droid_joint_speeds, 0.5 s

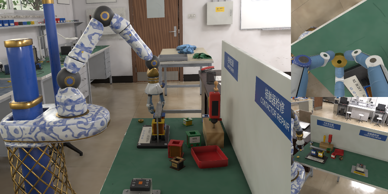R joints -24 28 -4 115 3 38 77, 450 145 67, 0 0 -100, 52 -85 0, 23, tips 0 -19 146, 16 9 146, -18 11 146. Torso joints 511. Base. Camera 575 -1365 545, -11 96 -26, 99 10 -4

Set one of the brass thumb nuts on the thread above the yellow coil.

[0.34, -0.45, 0.16, 0.39, -0.14, -0.21, -0.96, 0.95, 0.000, 0.000, 0.000, 0.000, 0.000, 0.000, 0.000, 0.000, 0.000, 0.000, 0.000, 0.000, 0.000]
